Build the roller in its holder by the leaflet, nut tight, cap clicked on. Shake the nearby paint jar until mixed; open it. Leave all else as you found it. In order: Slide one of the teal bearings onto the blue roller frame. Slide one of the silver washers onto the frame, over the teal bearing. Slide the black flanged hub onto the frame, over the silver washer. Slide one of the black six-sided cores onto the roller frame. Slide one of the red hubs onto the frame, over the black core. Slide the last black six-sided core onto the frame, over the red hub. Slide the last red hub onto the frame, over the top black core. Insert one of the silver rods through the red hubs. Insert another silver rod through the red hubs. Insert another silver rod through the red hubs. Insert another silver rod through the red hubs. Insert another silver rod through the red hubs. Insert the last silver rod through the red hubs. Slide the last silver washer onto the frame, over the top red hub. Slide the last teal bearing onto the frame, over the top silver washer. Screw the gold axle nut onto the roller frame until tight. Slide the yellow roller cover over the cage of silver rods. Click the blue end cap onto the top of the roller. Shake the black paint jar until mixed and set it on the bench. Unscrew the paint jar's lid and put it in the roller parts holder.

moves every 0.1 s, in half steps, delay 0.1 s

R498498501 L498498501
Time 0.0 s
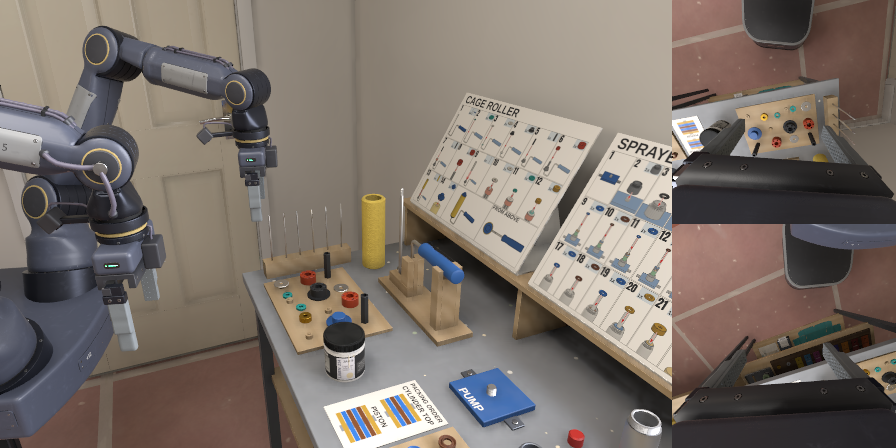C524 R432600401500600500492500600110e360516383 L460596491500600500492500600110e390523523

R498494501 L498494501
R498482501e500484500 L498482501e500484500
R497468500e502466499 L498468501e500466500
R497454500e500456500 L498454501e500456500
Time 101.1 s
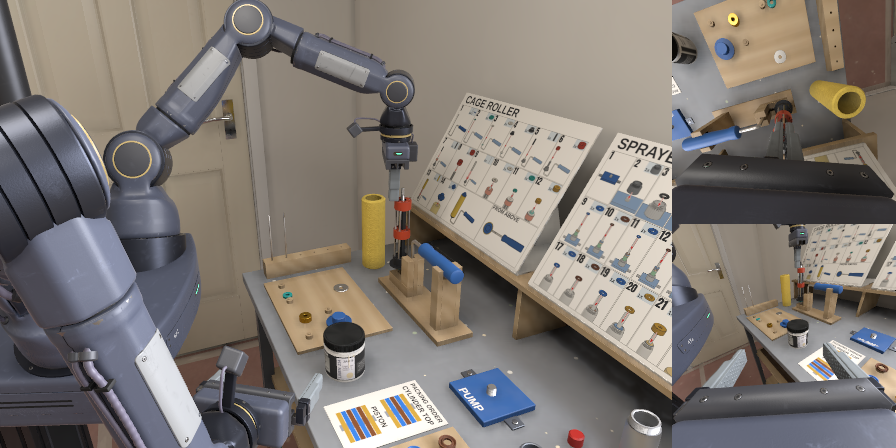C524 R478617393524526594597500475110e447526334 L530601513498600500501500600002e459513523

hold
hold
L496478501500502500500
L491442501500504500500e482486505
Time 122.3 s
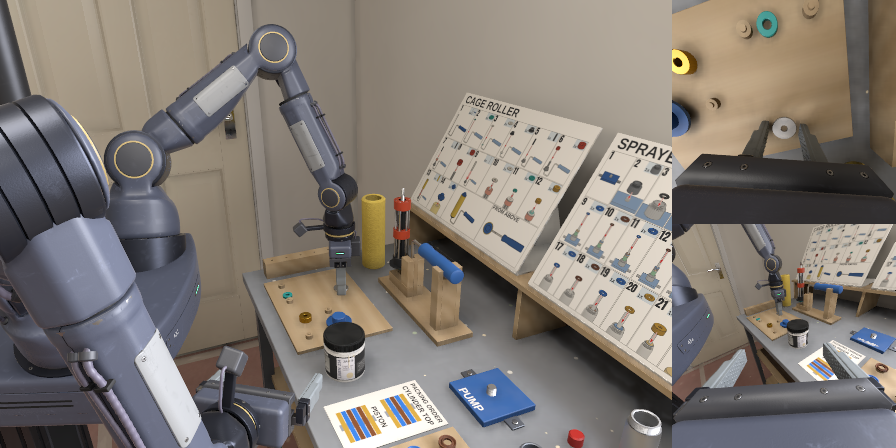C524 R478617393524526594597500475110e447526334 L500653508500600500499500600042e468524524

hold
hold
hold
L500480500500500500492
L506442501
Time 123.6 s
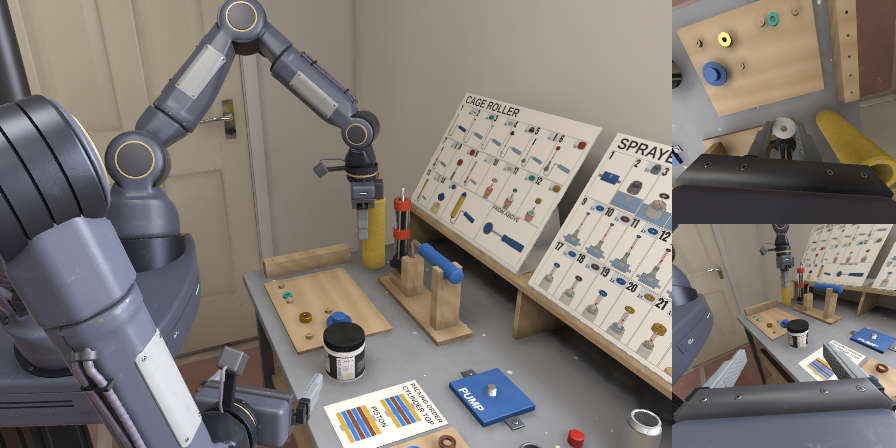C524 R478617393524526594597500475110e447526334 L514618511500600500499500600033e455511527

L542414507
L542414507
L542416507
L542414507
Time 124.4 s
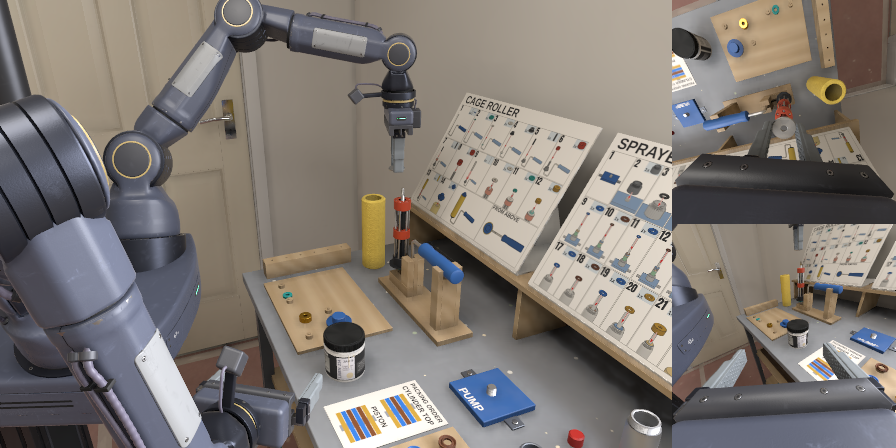C524 R478617393524526594597500475110e447526334 L533582514500600500499500600033e456510523

L501506502
hold
L498500501500500500504
hold
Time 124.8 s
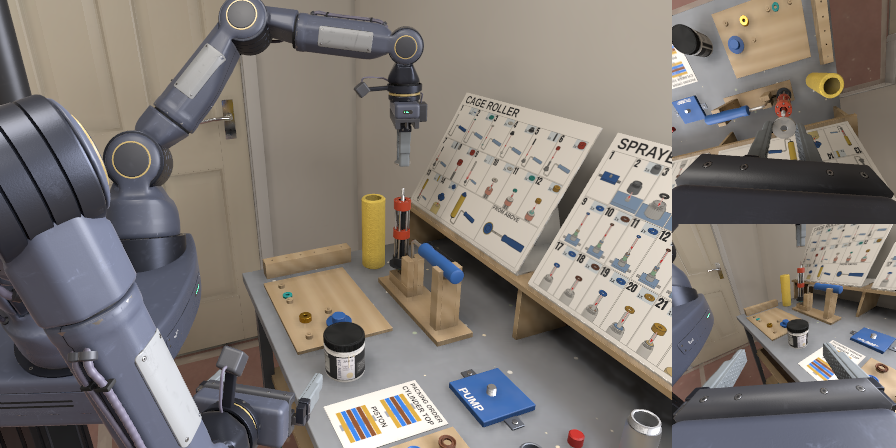C524 R478617393524526594597500475110e447526334 L535581514500600500499500600033e457511522

hold
hold
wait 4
L498530501
L500558500
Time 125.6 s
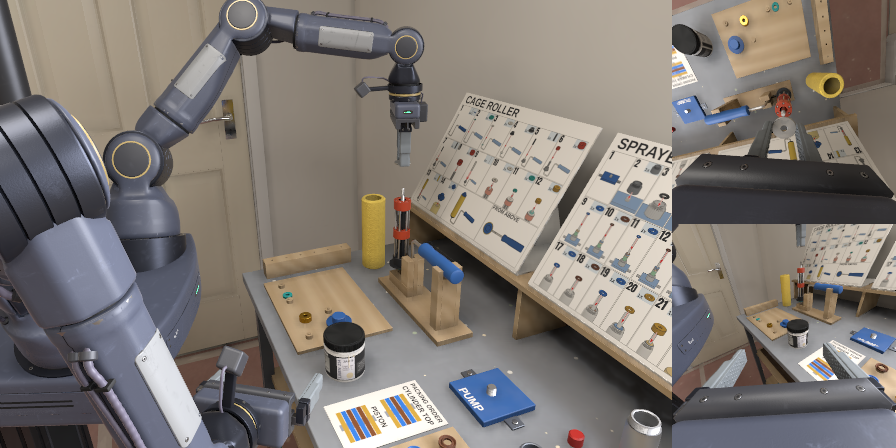C524 R478617393524526594597500475110e447526334 L535581514500600500499500600033e458511522

L500564500502500499500
L499552498
L497538500
L496526501
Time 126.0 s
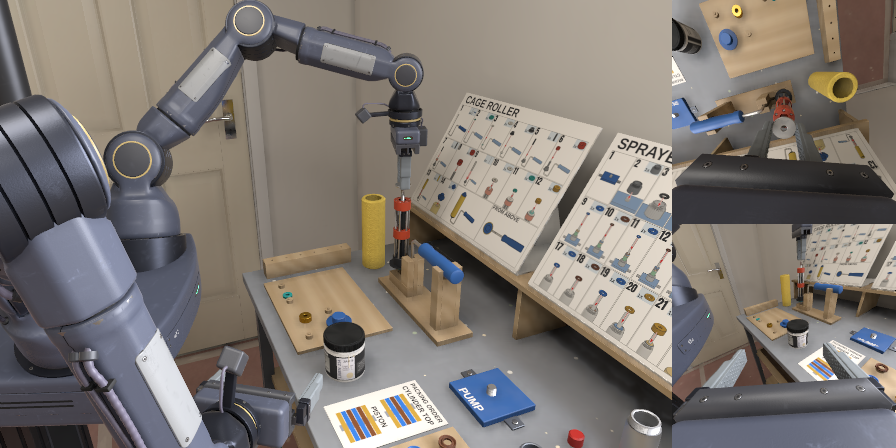C524 R478617393524526594597500475110e447526334 L535595513500600501499499600033e460514523

L497522502e507512510
L498522501
L498522501
L497518500
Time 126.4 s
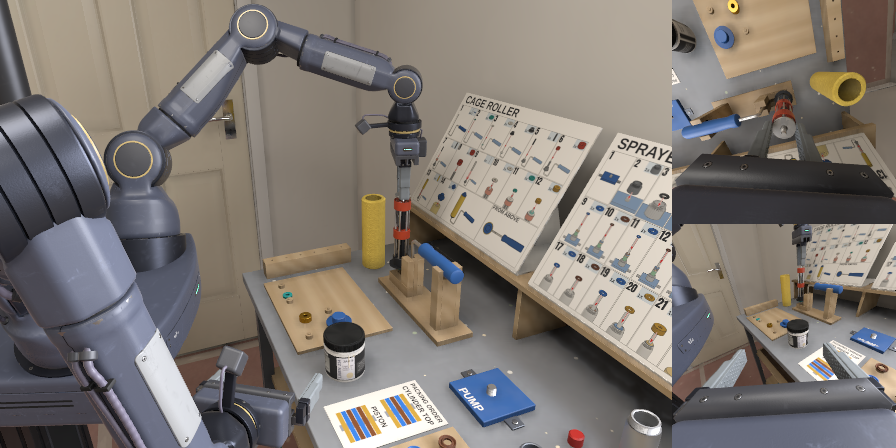C524 R478617393524526594597500475110e447526334 L535600514500600500500500600033e461516524

L497512500
hold
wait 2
L498502501500500500514
L498502501500500500509
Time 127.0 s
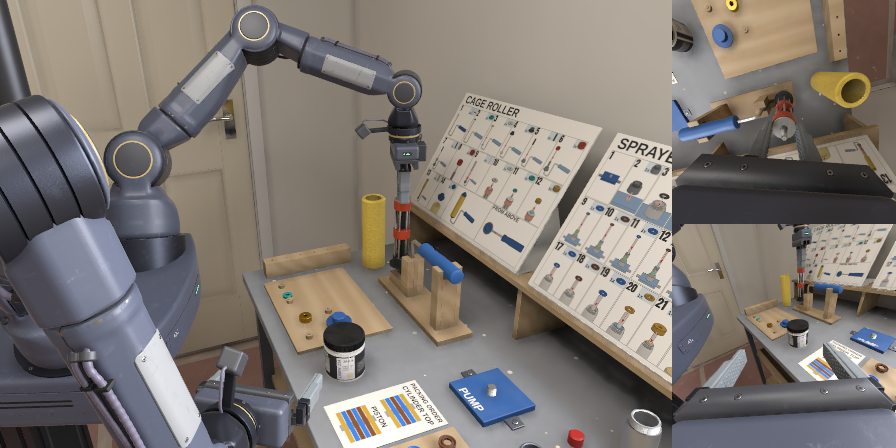C524 R478617393524526594597500475110e447526334 L535601513500600500499500600033e462516524

hold
hold
hold
hold
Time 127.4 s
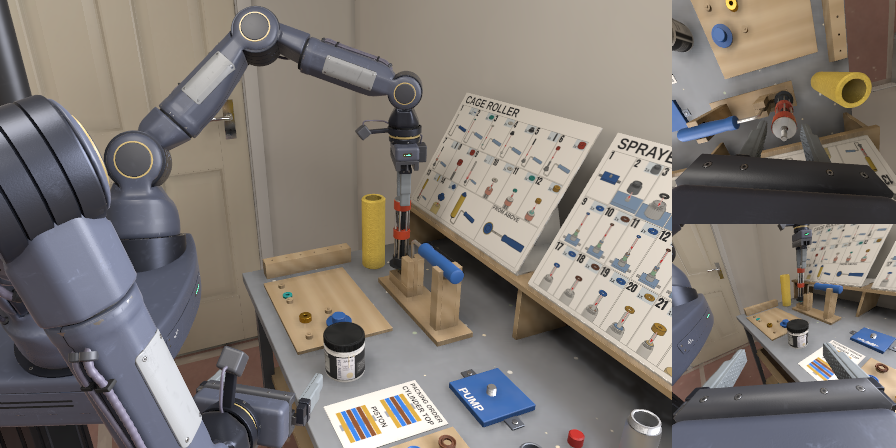C524 R478617393524526594597500475110e447526334 L535602513500600500499500600047e462517524

hold
hold
L493480500
L484444499500504500500
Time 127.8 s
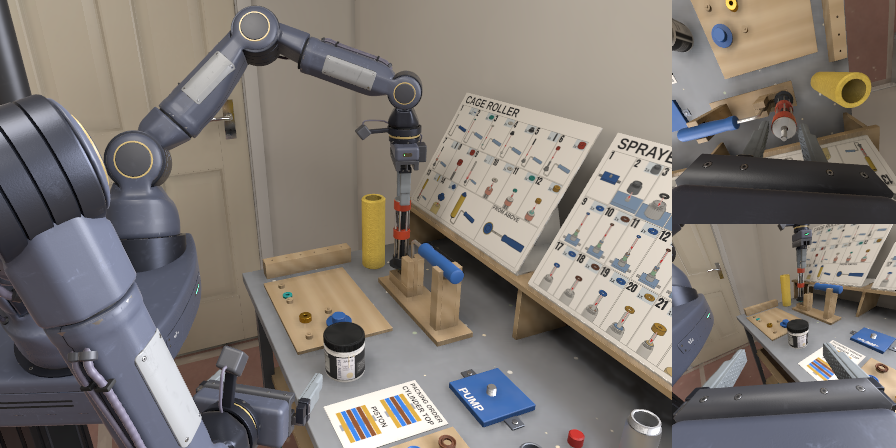C524 R478617393524526594597500475110e447526334 L535602513500600500499500600042e462517524

L461438493499518498500
L424472485500534500500
L398500483500546500500
L391508481500550500500
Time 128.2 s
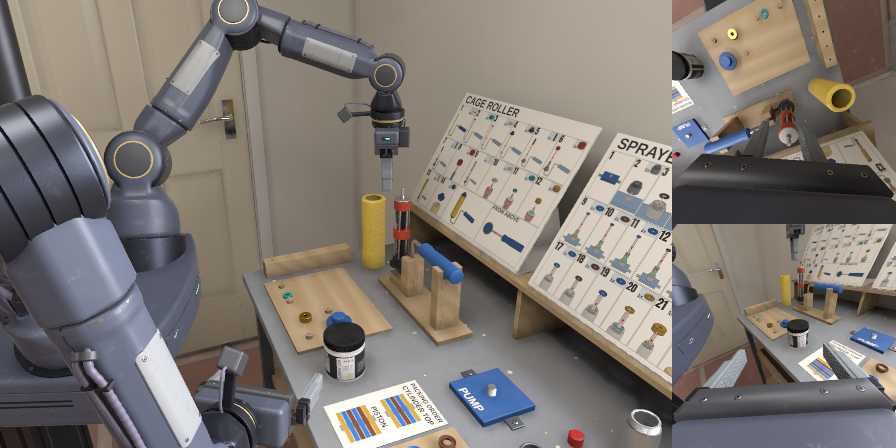C524 R478617393524526594597500475110e447526334 L524593511501600500517499598042e453509525

L393510480500548500487
L393512480501548502500
L397518482501548502500
L403528483498544501500
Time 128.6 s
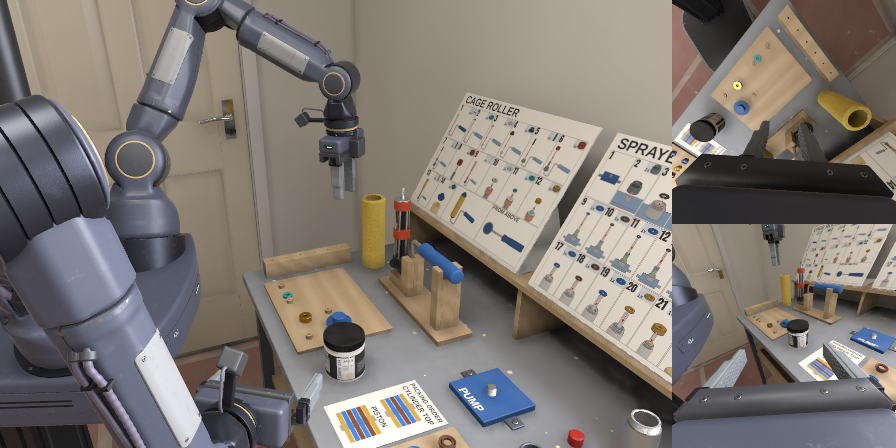C524 R478617393524526594597500475110e447526334 L501596507501600501552499585034e437500528

L416542485498536501500
L428558487501532502500
L442574490501528502500
L453588492498522501500
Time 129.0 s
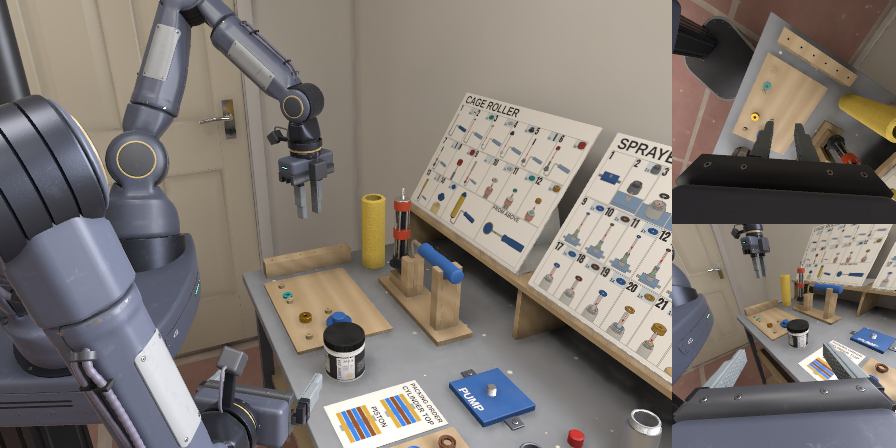C524 R478617393524526594597500475110e447526334 L483607504501600501573499568029e429497528

L457598494500518500500
L457602494500518500500e569538508
L463598492500518500500e577544502
L467600494499514498500
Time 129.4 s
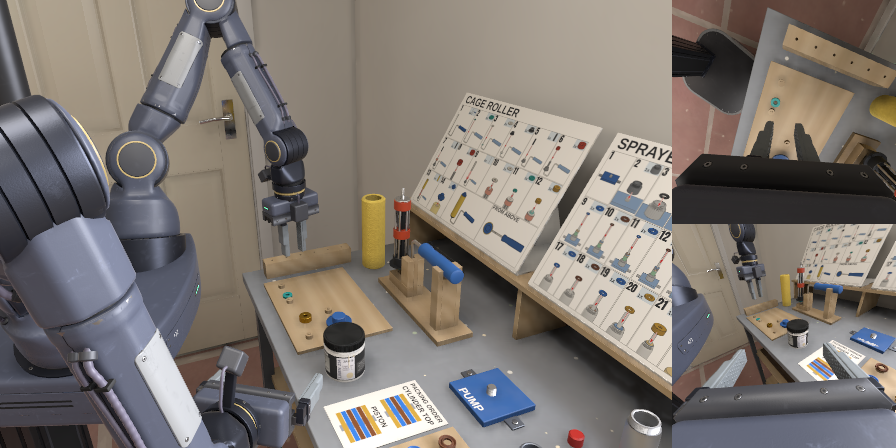C524 R478617393524526594597500475110e447526334 L474629502500600500582500557029e440503530

L475580496499510498500
L486544498500506500500
L496516501
hold
